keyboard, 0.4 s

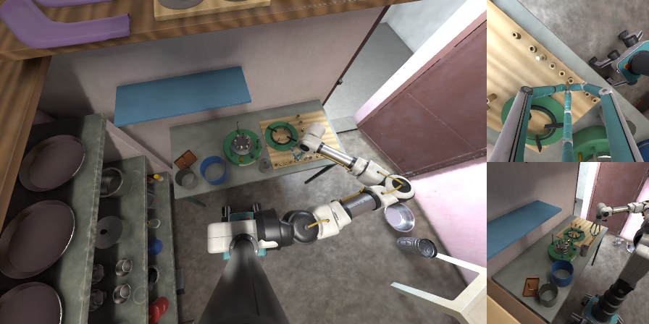R 337 964 411, 0 100 1, -92 0 -39, 5, tips 0 -9 199, 7 4 199, -8 4 199. Base. Camera 1077, -1 93 36, 100 1 0

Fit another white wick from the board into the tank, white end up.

> a89 r36 s3 x5 thumb 0 4 -1 index -5 -4 -3 middle 5 -3 -3
